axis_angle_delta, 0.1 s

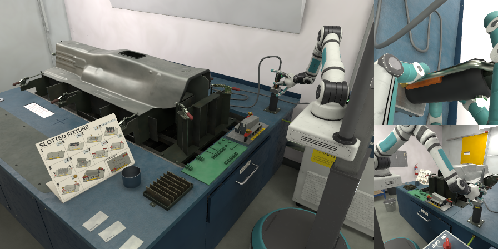R 521 -558 227, 88 -21 -42, -24 -97 0, 40, tips 0 -27 145, 89 -29 145, 17 22 146, -17 23 146, -89 -29 145. Base. Camera -166 1357 996, 54 -68 -50, -78 -62 0

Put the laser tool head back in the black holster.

position: 0.0 0.1 -0.9; rotation: 0.01 0.01 -1.00 6.0; gripper: 2.5; thumb: -0.1 2.9 -1.9; index: 0.0 0.0 0.0; middle: -0.7 -2.5 -1.3; ring: 0.9 -2.4 -1.3; little: 0.0 0.0 0.0
base: 0.0 0.0 0.0
